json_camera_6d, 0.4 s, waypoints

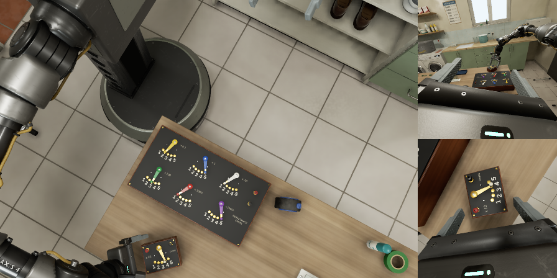R -169 332 955, 48 4 88, 24 96 -17, 110. L 143 -264 683, -45 89 -9, -83 -37 42, 110. Camera 1054, 1 -17 -98
{"right": {"position": [-0.169, 0.332, 0.955], "rotation": [0.845, -0.292, -0.448, 0.240, 0.956, -0.171], "gripper": 0.110}, "left": {"position": [0.143, -0.264, 0.683], "rotation": [-0.343, -0.261, -0.902, -0.827, -0.372, 0.422], "gripper": 0.110}}

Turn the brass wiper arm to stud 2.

{"right": {"position": [-0.163, 0.334, 0.973], "rotation": [0.845, -0.291, -0.449, 0.238, 0.956, -0.171], "gripper": 0.110}, "left": {"position": [0.143, -0.264, 0.683], "rotation": [-0.343, -0.261, -0.902, -0.827, -0.372, 0.422], "gripper": 0.110}}
